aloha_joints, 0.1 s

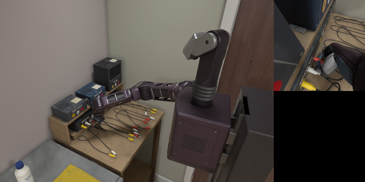R joints 63 33 -80 70 42 -75 158, 618 -221 848, 52 27 -81, -16 -90 -40, 0, tips 14 30 90, 15 47 92, 6 37 53, -8 36 47, -18 35 43. Torso joints 706. Base. Camera 56 538 1619, 30 -80 -51, -93 -37 3
[1.092, 0.574, -1.403, 1.214, 0.742, -1.311, 2.756, 0.00, 0.014, 0.030, 0.090, 0.015, 0.047, 0.092, 0.006, 0.037, 0.053, -0.008, 0.036, 0.047, -0.018, 0.035, 0.043, 0.706, 0.000, 0.000, 0.000]

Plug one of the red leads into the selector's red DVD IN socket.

[1.104, 0.540, -1.394, 1.145, 0.749, -1.308, 2.745, 0.00, 0.019, 0.053, 0.074, 0.022, 0.025, 0.073, 0.006, 0.037, 0.053, -0.008, 0.036, 0.047, -0.018, 0.035, 0.043, 0.706, 0.000, 0.000, 0.000]
